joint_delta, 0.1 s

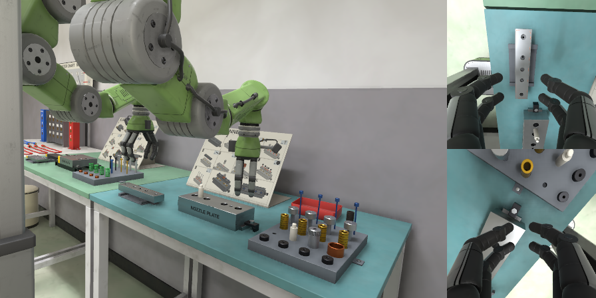R joints -13 -22 73 54 131 133 -67, 465 -106 95, 0 0 -100, -85 -53 0, 24, tips 18 -20 147, 18 20 147, -18 20 146, -18 -20 147. L joints 22 -26 76 62 123 144 -79, 431 336 129, 0 0 -100, 100 0 0, 60, tips 18 38 147, 18 -38 147, -18 -38 147, -18 38 147. Torso joints 826. Base. Camera -198 -546 299, 78 62 -12, 63 -78 6

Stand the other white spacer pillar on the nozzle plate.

R587459515515505486421501t500500500i500500500m500500500r500500500 L499500500500499500501501t500500500i500500501m500500501r500500501 B500500500
